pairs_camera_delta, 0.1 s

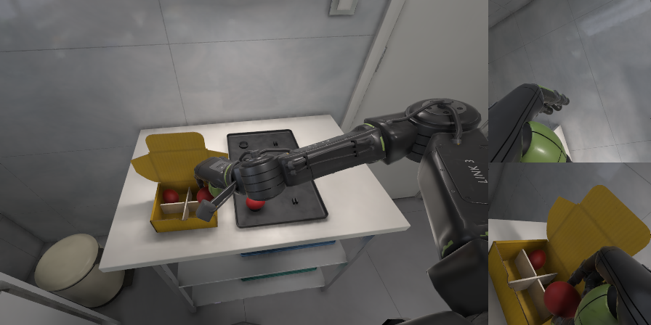R -90 74 542, -20 58 79, -68 -67 31, 25, tips 15 17 125, 15 69 125, 7 44 66, -10 42 59, -21 41 53. L -510 79 165, 50 -70 51, 80 15 -58, 96, tips 15 12 123, 21 -106 124, 4 -106 125, -13 -107 122, -28 -104 102. Base. Head -13 46. Camera 1376, 0 -69 -72

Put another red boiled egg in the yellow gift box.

R: position x=-36 y=+7 z=-5 rotation rx=-3.5 ry=-3.9 rz=-7.0 grip=-15 thumb thumb_x=+1 thumb_y=+10 thumb_z=-2 index index_x=+2 index_y=-11 index_z=-3 middle middle_x=+0 middle_y=+1 middle_z=-2 ring ring_x=+0 ring_y=+0 ring_z=-1 little little_x=+0 little_y=+1 little_z=-2 | L: position x=+0 y=+0 z=+0 rotation rx=+0.1 ry=+0.0 rz=+0.1 | base forward=+0 left=+0 turn_left=+0.0
